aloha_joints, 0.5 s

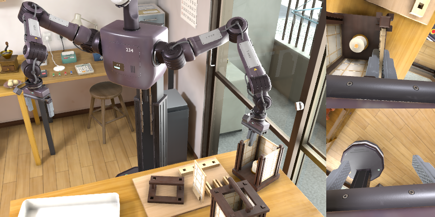R joints -42 134 43 112 -70 25 147, 451 -256 1077, 0 0 -100, 0 -100 0, 110. L joints 57 133 -95 103 -50 23 -144, 127 621 957, 16 -8 -98, -49 -87 0, 5. Torso joints 781. Base. Camera 1355 784 1879, -76 -37 -53, -43 90 -1
[0.995, 2.328, -1.655, 1.803, -0.866, 0.405, -2.509, 0.04, -0.733, 2.334, 0.751, 1.959, -1.222, 0.444, 2.567, 1.00, 0.781, 0.000, 0.000, 0.000]

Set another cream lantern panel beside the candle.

[0.999, 2.312, -1.677, 1.793, -0.848, 0.398, -2.507, 0.18, -0.733, 2.336, 0.752, 1.958, -1.222, 0.445, 2.569, 1.00, 0.780, 0.000, 0.000, 0.000]
